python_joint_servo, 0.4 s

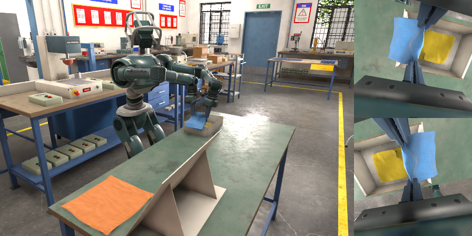R joints 97 11 -106 97 -90 75 -94, 426 15 125, 9 0 -100, -1 -100 0, 4. L joints 87 4 -95 54 100 -91 -131, 525 11 125, -20 0 -98, 2 100 -1, 3. Torso joints 401. Base. Camera 1130 -1314 621, -50 80 -33, 85 53 1
right.servo_j([1.692, 0.201, -1.844, 1.690, -1.569, 1.302, -1.646])
right.gripper.move(0.004)
left.servo_j([1.524, 0.062, -1.663, 0.938, 1.746, -1.595, -2.290])
left.gripper.move(0.003)
torso.move(0.401)
base.move(0.000, 0.000, 0.000)

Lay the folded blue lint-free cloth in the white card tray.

right.servo_j([1.692, 0.204, -1.844, 1.693, -1.569, 1.301, -1.647])
left.servo_j([1.524, 0.058, -1.663, 0.934, 1.745, -1.595, -2.290])
base.move(0.000, 0.012, 0.000)
